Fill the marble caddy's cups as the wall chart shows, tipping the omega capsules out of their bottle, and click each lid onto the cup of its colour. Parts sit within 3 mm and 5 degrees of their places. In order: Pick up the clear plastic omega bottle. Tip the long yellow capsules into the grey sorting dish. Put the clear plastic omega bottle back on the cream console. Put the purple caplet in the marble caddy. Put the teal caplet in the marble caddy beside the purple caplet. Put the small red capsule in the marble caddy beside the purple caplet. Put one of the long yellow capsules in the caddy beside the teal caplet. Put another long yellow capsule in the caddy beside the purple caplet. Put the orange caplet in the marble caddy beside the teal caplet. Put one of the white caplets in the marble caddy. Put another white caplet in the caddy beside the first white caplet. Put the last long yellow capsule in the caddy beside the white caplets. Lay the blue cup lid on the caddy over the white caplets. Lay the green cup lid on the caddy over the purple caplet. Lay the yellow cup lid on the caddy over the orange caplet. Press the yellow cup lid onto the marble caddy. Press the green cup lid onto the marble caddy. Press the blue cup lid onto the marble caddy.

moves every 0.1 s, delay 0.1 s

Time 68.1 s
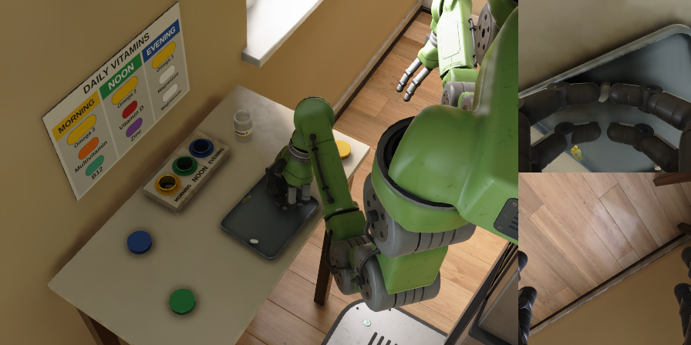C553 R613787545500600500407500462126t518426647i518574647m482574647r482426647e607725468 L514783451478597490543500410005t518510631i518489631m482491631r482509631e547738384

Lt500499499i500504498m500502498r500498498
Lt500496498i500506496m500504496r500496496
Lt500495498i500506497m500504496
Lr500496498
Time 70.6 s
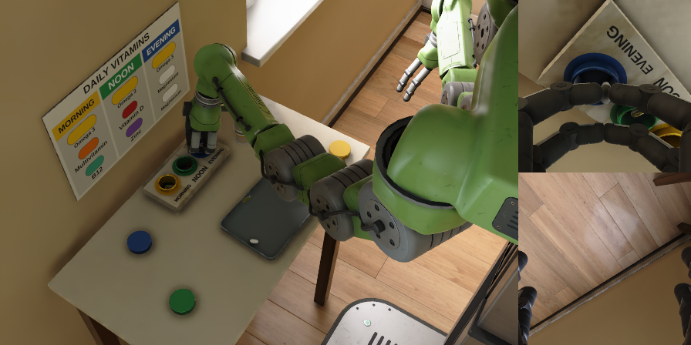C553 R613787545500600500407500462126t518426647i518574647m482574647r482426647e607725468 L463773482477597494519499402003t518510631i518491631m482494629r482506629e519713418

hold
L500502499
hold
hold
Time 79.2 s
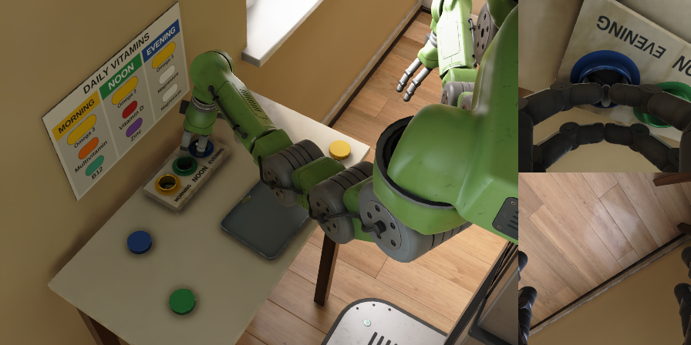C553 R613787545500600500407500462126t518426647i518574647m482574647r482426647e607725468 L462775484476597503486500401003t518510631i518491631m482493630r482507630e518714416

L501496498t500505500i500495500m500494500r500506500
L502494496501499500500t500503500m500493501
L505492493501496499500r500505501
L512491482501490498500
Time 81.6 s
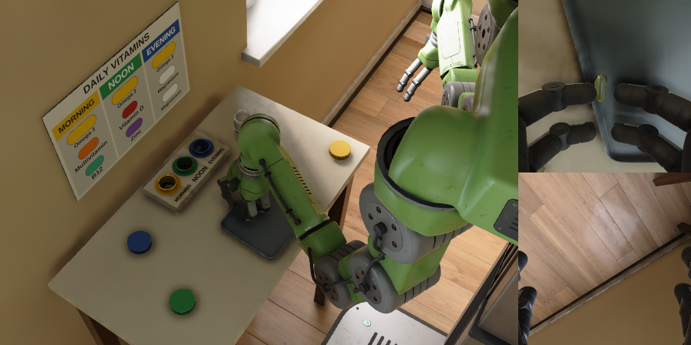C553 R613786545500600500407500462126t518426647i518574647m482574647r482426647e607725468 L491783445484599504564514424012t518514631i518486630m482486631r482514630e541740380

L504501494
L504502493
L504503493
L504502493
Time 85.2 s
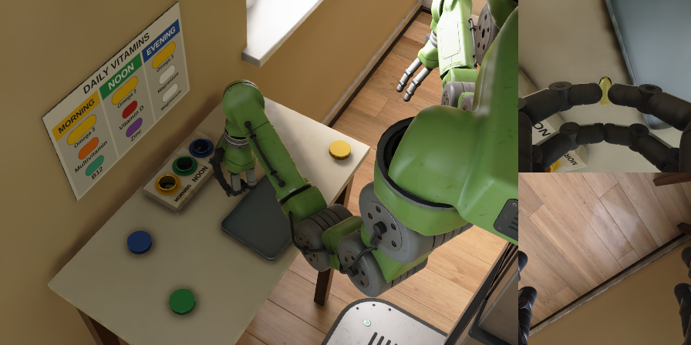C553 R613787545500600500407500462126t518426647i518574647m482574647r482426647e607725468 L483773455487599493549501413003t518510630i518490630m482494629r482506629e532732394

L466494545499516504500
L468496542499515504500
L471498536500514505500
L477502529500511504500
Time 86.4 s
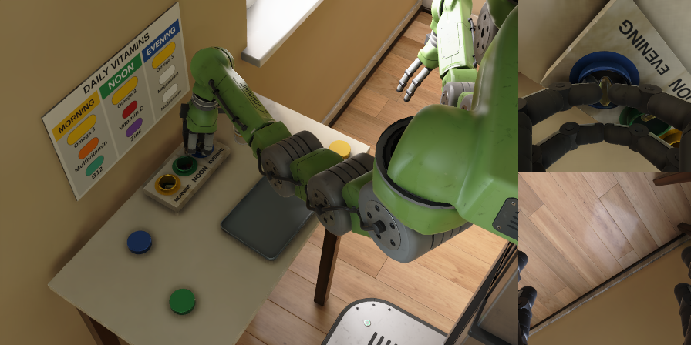C553 R613786545500600500407500462126t518426647i518574647m482574647r482426647e607725468 L462776483476597496518500402003t518510630i518490630m482494629r482506629e517711419

L500498499t500499499i500503499m500502499r500498499
L500497498t500501500i500499500m500499500r500501500
Lt500501500
L500497498t500502500i500498500m500498500r500502500
L500496499t500503500i500497500m500498500r500502500
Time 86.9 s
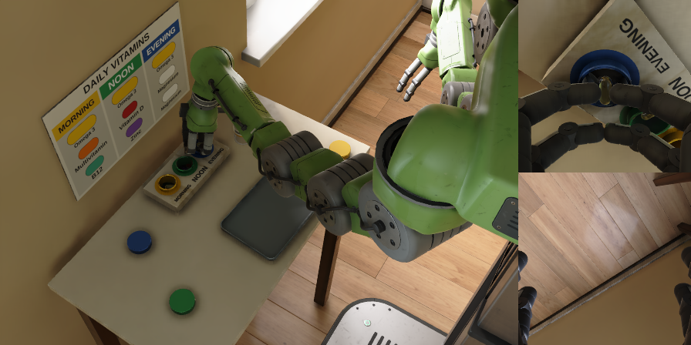C553 R613787545500600500407500462126t518426647i518574647m482574647r482426647e607725468 L462775483476597496518500402006t518511630i518489631m482493630r482507630e517711419

L501491499t500505500i500495500m500493500r500507500
L501485498500500498500t500503500i500497500
L500479498501500494500i500498500m500494501r500506501
L499475498502500490500
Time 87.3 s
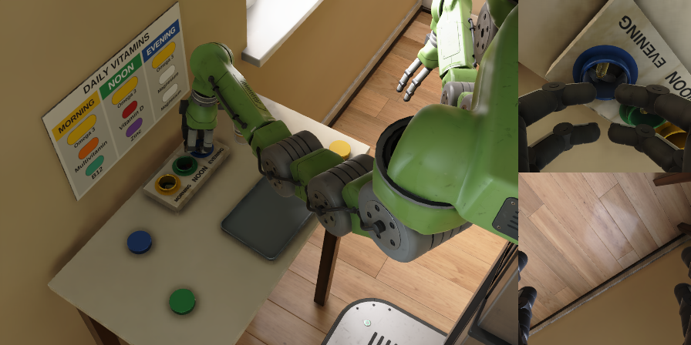C553 R613787545500600500407500462126t518426647i518574647m482574647r482426647e607725468 L462771483478598496518500402014t518515630i518485631m482487630r482513630e516710419

L499477498502500489500
L499484498502500490500
L499490499501500494500
hold
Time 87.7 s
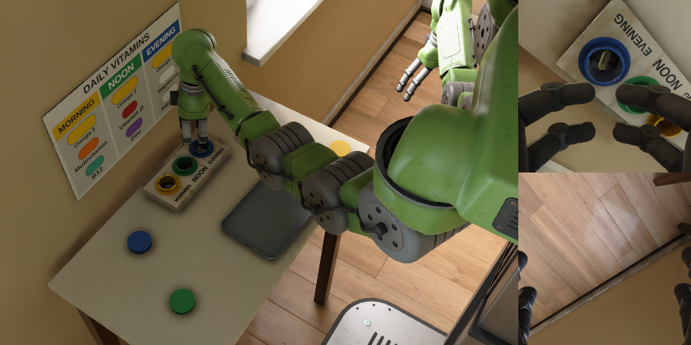C553 R613786545500600500407500462126t518426647i518574647m482574647r482426647e607725468 L462763483492600499518500402015t518515630i518485631m482485631r482515630e511705420

hold
hold
Lt500502502i500498502m500497502r500503502
Lt500514511i500486511m500485511r500515511
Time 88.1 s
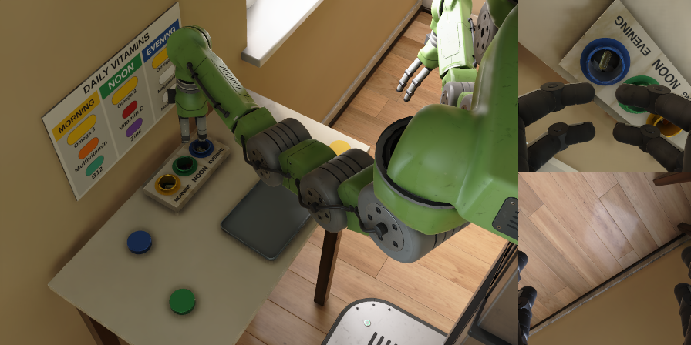C553 R613787545500600500407500462126t518426647i518574647m482574647r482426647e607725468 L462763483493600499518500402015t518515630i518485631m482485631r482515630e511704420

Lt500534518i500464518m500464518r500536518
Lt500548514i500452514m500452514r500548514
Lt500543505i500456505m500457505r500543505
Li500473498m500473498r500527498
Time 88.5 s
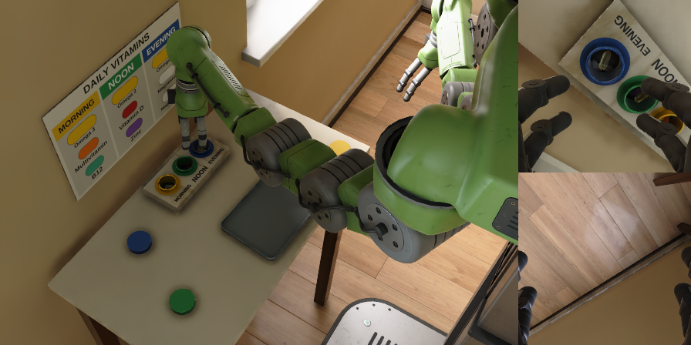C553 R613787545500600500407500462126t518426647i518574647m482574647r482426647e607725468 L462763483493600499518500402095t518556649i518445649m482445649r482555649e511704420

Lt500511498r500512498
Lt500504499
hold
L502499491500504500500t500490500i500505500m500506500r500494500
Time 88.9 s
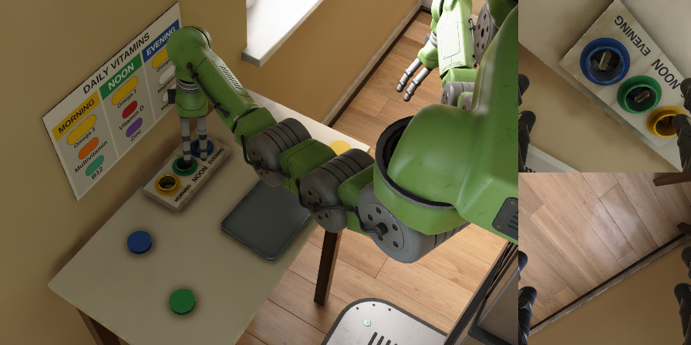C553 R613787545500600500407500462126t518426647i518574647m482574647r482426647e607725468 L462763483493600499518500402126t518574647i518427647m482426647r482574647e511704420

L504499480499511499500t500487500i500511500m500511500r500488500
L506501466499521499500i500511500m500512500r500489500
L508502453499531499500t500493499i500510499m500511499r500489499
L508505442498538498500t500495500i500510500m500511500r500489500
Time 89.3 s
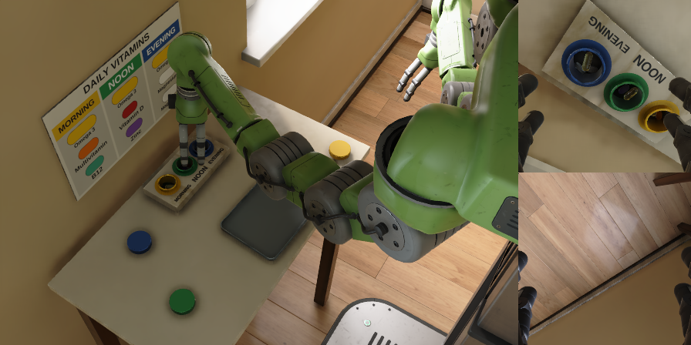C553 R613787545500600499407500462126t518426647i518574647m482574647r482426647e607725468 L464763474493600499497499400107t518561647i518438647m482438647r482562647e515715410

L505507435497543497500t500495500i500511500m500512500r500489500
L496508435497546497500t500495500i500512500m500512500r500488500
L484508439497549498500t500493500i500511500m500512500r500489500
L470508445498549498500t500493500i500511500m500512500r500489500
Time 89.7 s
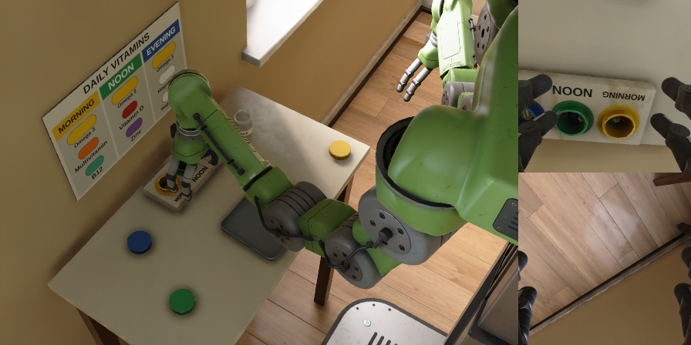C553 R613786545500600500407500462126t518426647i518574647m482574647r482426647e607725468 L464766448496600500439498421088t518554647i518451647m482452647r482549647e519724393

L458509451498548498500t500492500i500512500m500511500r500488500
L453509457498544498500t500492500i500505500m500505500r500495500
L452508463499540499500t500491500i500505500m500505500r500495500
Re500501500 L461510471500532499500t500491500i500504500r500497500e476483494
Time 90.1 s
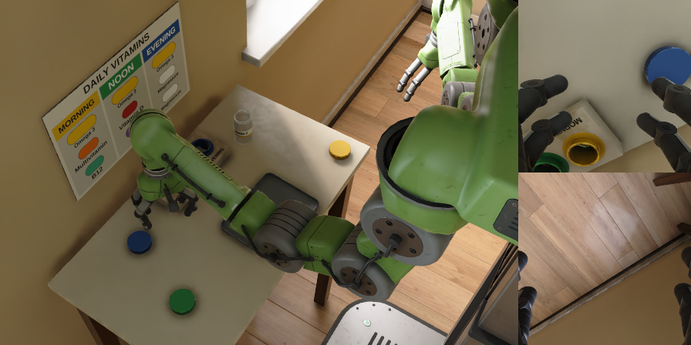C553 R613787545500600500407500462126t518426647i518574647m482574647r482426647e607725468 L447769429499600500403499476067t518545647i518461647m482463647r482538647e510720387

L472512479500523500500t500500499i500502500m500502500r500498500
L484510488500514501500t500497499i500509499m500508499r500491499
L494505494t500498500i500501500m500501500r500499500
Li500503499m500503499r500497499
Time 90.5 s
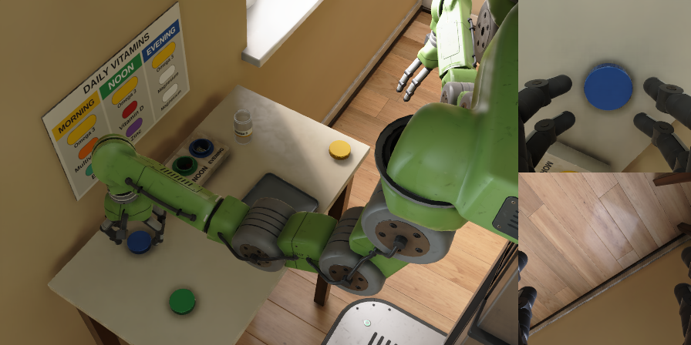C553 R613786545500600500407500462126t518426647i518574647m482574647r482426647e607726468 L436774421500600500400500505057t518540646i518467647m482468646r482533646e505717386

Lt500493500i500507499m500506499r500494499
Lt500497500i500498500m500497500r500502500
L501500500500500500500
L501501500
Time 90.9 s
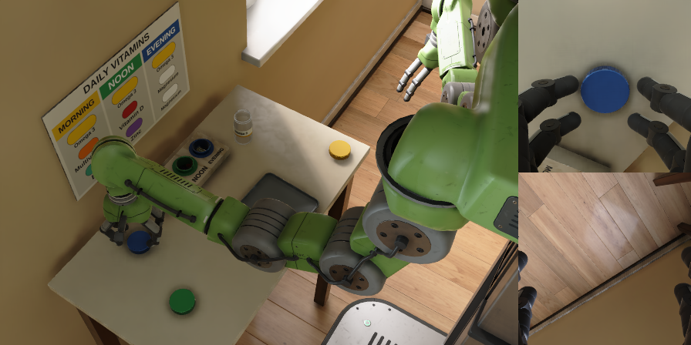C553 R613786545500600500407500462126t518426647i518574647m482574647r482426647e607726468 L437774421500600500400500505047t518534646i518471646m482471646r482530646e505717386

L500507500
L500513500
L501515499
L501513500
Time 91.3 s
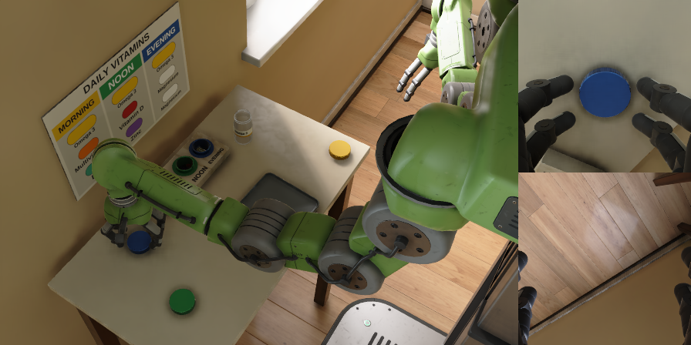C553 R613786545500600500407500462126t518426647i518574647m482574647r482426647e607726468 L436777421500600500400500505053t518534646i518465646m482465646r482534646e505717386

L501508499
L501503499500501500500
hold
L500499499
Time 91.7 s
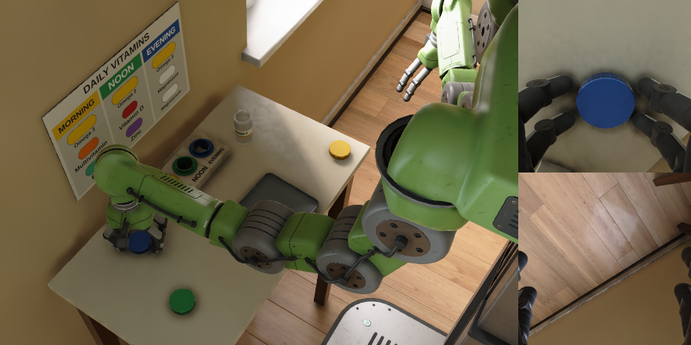C553 R613786545500600500407500462126t518426647i518574647m482574647r482426647e607726468 L437781421500600500400500506053t518534646i518465646m482465646r482534646e505718386

Lt500497500i500503500m500502500r500497500
Lt500495500i500505500m500505500r500495500
hold
Lt500495500i500505500m500505500r500495500
Lt500495500i500505500m500505500r500495500
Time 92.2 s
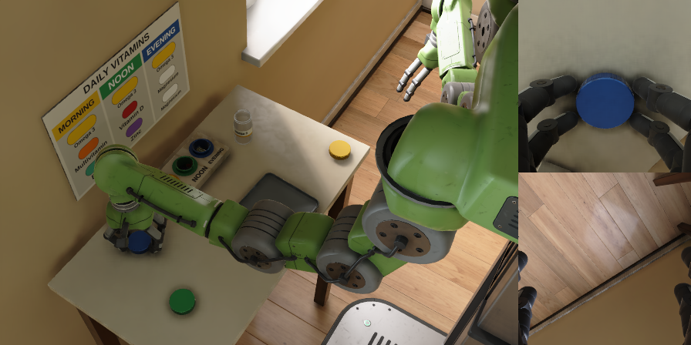C553 R613786545500600500407500462126t518426647i518574647m482574647r482426647e607726468 L437781421500600500400500506045t518530647i518469647m482469646r482530646e505718386

Lt500495500i500505500r500495500
Lt500495500i500505500m500504500r500495500
Lt500501500i500500499m500504500r500499500
Lt500496499i500507499m500506499r500494499
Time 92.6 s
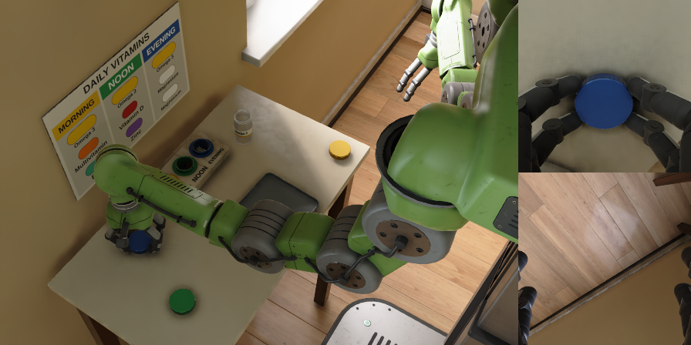C553 R613786545500600500407500462126t518426647i518574647m482574647r482426647e607726468 L437781421500600500400500506037t518525647i518473647m482472647r482526647e505718386

Lt500491497i500514496m500513496r500487496
Lt500488497i500517496m500515496r500484495
Lt500491497i500512497m500511497r500488496
hold
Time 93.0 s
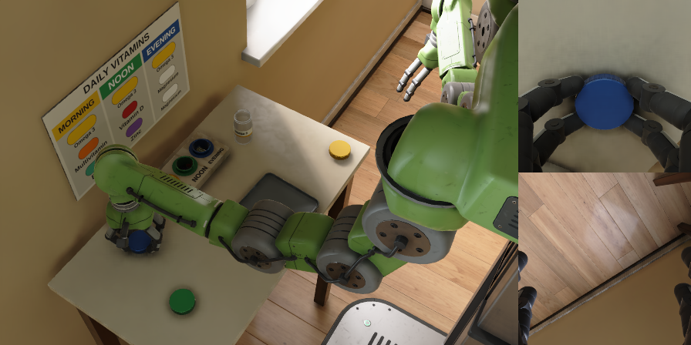C553 R613786545500600500407500462126t518426647i518574647m482574647r482426647e607726468 L437781421500600500400500506033t519524646i518475646m482475646r482524646e505718386

Lr500489497
hold
L501498499
L501493500
L502487503
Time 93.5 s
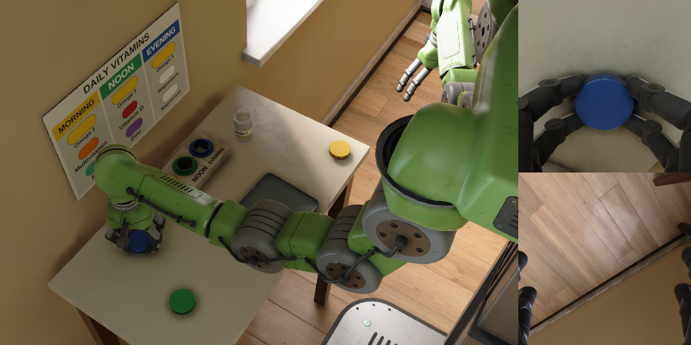C553 R613786545500600500407500462126t518426647i518574647m482574647r482426647e607726468 L437780421500600500400500506033t519524646i518475646m482475646r482524646e505718386

L507483511500503500500
L512481521500506500500
L518483535500509500500
L523486546500511500500
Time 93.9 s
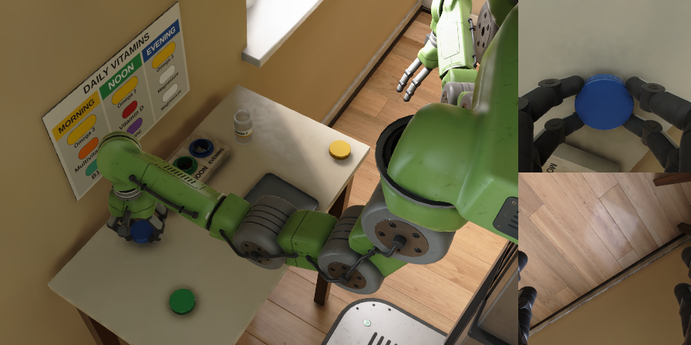C553 R613786545500600500407500462126t518426647i518574647m482574647r482426647e607726468 L439774426500600500401500510033t519524646i518475646m482475646r482524646e506717388

L527491554500513500500
L529494557500514500500
L530495558500514500500
L529495558501514500500t500491498i500513496m500513497r500487497
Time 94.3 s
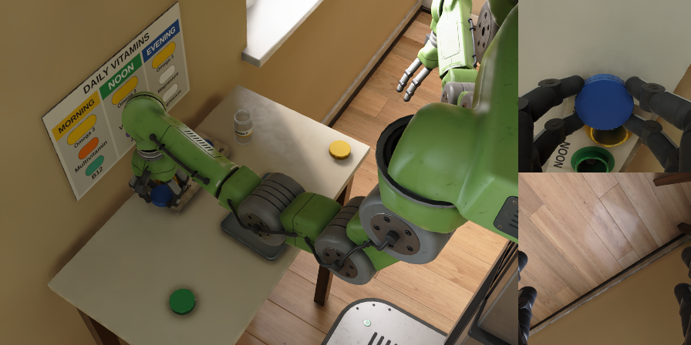C553 R613787545500600500407500462126t518426647i518574647m482574647r482426647e607726468 L451770451500600499405500530033t519524646i518475646m482475646r482524646e509712402

L528496556501514499500t500489497i500515495m500515496r500485496
L526497551501513499500t499488496i500517494m500517495r500483495
L523498544501511500500
L518501534501509501500
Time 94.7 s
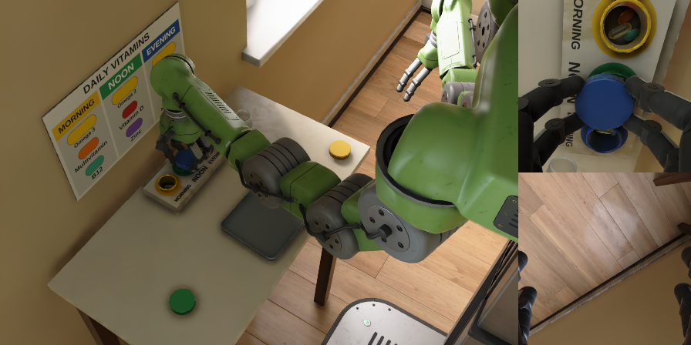C553 R613787545500600500407500462126t518426647i518574647m482574647r482426647e607726468 L462769474500600499412501548033t519524646i518475646m482475646r482524646e510704416

L512504522501506500500
L507506512501503500500
L503504505
L501501500t500492498i500511497m500511497r500489497
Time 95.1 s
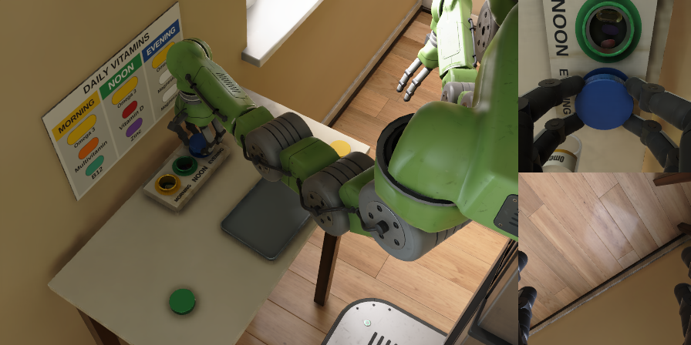C553 R613787545500600500407500462126t518426647i518574647m482574647r482426647e607726468 L466771484500600499416500554033t518524646i518476646m482475646r482524646e511700421

hold
hold
hold
hold
hold
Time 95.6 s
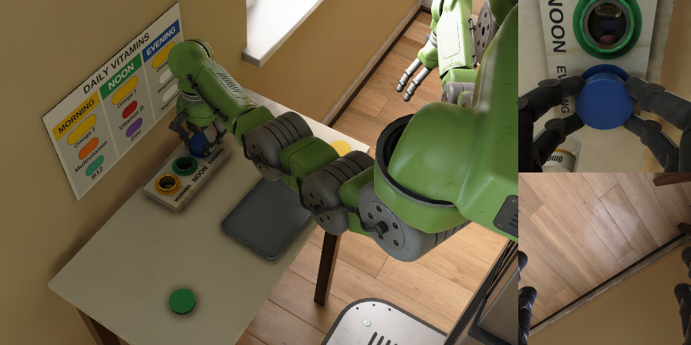C553 R613787545500600500407500462126t518426647i518574647m482574647r482426647e607726468 L467771484500600500416500554033t519524646i518475646m482475646r482524646e511701421

L500501498
L500502498501501500500
L500503498
L500503499
L500503499
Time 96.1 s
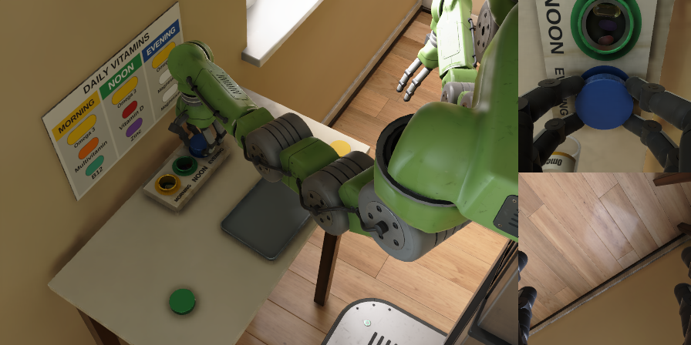C553 R613787545500600500407500462126t518426647i518574647m482574647r482426647e607726468 L466773484500600500417500555033t519524646i518475646m482475646r482524646e511701420

L501503498
L501504498
L500503498
hold
